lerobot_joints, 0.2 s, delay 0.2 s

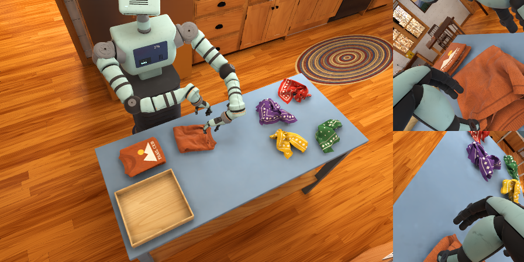R joints 74 9 -64 83 84 -83 36, 401 161 937, -5 -15 -99, 31 94 -16, 45, tips 12 11 104, 18 68 105, 3 68 106. L joints 56 38 -35 65 132 -102 -44, 530 150 939, -2 -16 -99, 18 97 -16, 45, tips 13 -11 104, 18 -68 105, 4 -68 105. Torso joints 284. Base. Camera 1204 -296 2098, -50 27 -82, 43 90 3
{"right_j1.pos": 74.0, "right_j2.pos": 8.6, "right_j3.pos": -64.4, "right_j4.pos": 83.2, "right_j5.pos": 84.0, "right_j6.pos": -82.8, "right_j7.pos": 36.5, "right_grip.pos": 56, "right_thumb_x.pos": 12.2, "right_thumb_y.pos": 10.6, "right_thumb_z.pos": 104.3, "right_index_x.pos": 17.7, "right_index_y.pos": 68.1, "right_index_z.pos": 105.4, "right_middle_x.pos": 3.4, "right_middle_y.pos": 68.5, "right_middle_z.pos": 105.5, "left_j1.pos": 56.3, "left_j2.pos": 37.6, "left_j3.pos": -34.5, "left_j4.pos": 65.1, "left_j5.pos": 132.3, "left_j6.pos": -102.0, "left_j7.pos": -44.0, "left_grip.pos": 55, "left_thumb_x.pos": 12.6, "left_thumb_y.pos": -11.0, "left_thumb_z.pos": 104.1, "left_index_x.pos": 17.7, "left_index_y.pos": -68.1, "left_index_z.pos": 105.3, "left_middle_x.pos": 3.8, "left_middle_y.pos": -68.4, "left_middle_z.pos": 105.1, "t1.pos": 284.4, "forward.pos": 0.0, "left.pos": 0.0, "turn_left.pos": 0.0}

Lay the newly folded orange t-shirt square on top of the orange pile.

{"right_j1.pos": 74.2, "right_j2.pos": 8.7, "right_j3.pos": -64.8, "right_j4.pos": 84.7, "right_j5.pos": 83.6, "right_j6.pos": -83.3, "right_j7.pos": 38.1, "right_grip.pos": 56, "right_thumb_x.pos": 12.3, "right_thumb_y.pos": 10.8, "right_thumb_z.pos": 104.3, "right_index_x.pos": 17.7, "right_index_y.pos": 67.8, "right_index_z.pos": 105.4, "right_middle_x.pos": 3.4, "right_middle_y.pos": 68.1, "right_middle_z.pos": 105.5, "left_j1.pos": 55.4, "left_j2.pos": 38.6, "left_j3.pos": -34.3, "left_j4.pos": 68.0, "left_j5.pos": 132.2, "left_j6.pos": -101.4, "left_j7.pos": -43.0, "left_grip.pos": 56, "left_thumb_x.pos": 12.7, "left_thumb_y.pos": -10.6, "left_thumb_z.pos": 104.1, "left_index_x.pos": 17.7, "left_index_y.pos": -68.4, "left_index_z.pos": 105.4, "left_middle_x.pos": 3.8, "left_middle_y.pos": -67.8, "left_middle_z.pos": 105.1, "t1.pos": 284.3, "forward.pos": 38.7, "left.pos": -0.7, "turn_left.pos": -0.1}
